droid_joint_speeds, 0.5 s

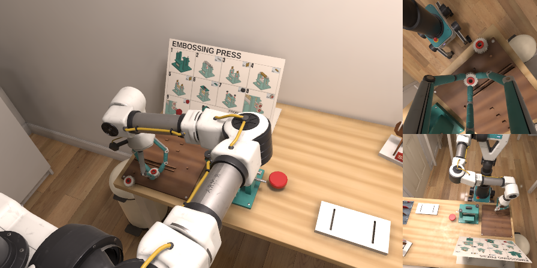R joints 85 4 -100 104 84 -86 77, 432 136 29, -5 -9 -99, 92 39 -8, 27, tips 0 -18 197, 18 11 198, -17 11 198. Torso joints 373. Base. Camera -16 -380 936, 55 37 -75, 47 -88 -9

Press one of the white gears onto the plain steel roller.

[0.22, 0.41, 0.38, 0.32, 0.31, -0.12, -0.36, 0.84, 0.000, -0.006, 0.004, 0.008, 0.004, 0.008, -0.006, 0.005, 0.006, 0.000, 0.000, 0.000, 0.000]
